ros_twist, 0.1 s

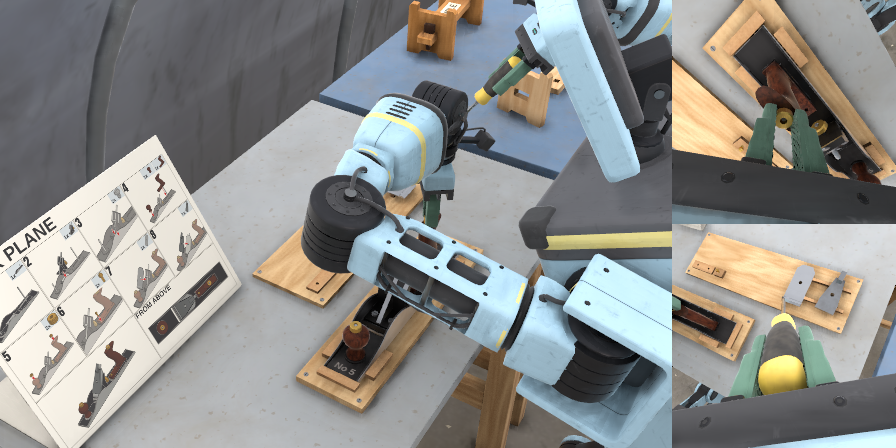R 420 -296 263, 53 38 -76, 57 -82 -1, 29. L 409 -28 144, -1 -1 -100, -59 81 0, 16. Base. Camera -51 990 1025, 42 -65 -63, -84 -54 0

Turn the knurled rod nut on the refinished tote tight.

right_twist: {linear: {x: 0.000, y: 0.000, z: 0.000}, angular: {x: 0.00, y: 0.00, z: 0.00}}
right_gripper: {position: 0.000}
left_twist: {linear: {x: 0.000, y: 0.000, z: 0.000}, angular: {x: 0.00, y: 0.00, z: -2.22}}
left_gripper: {position: 0.010}
cmd_vel: {linear: {x: 0.000, y: 0.000}, angular: {z: 0.00}}
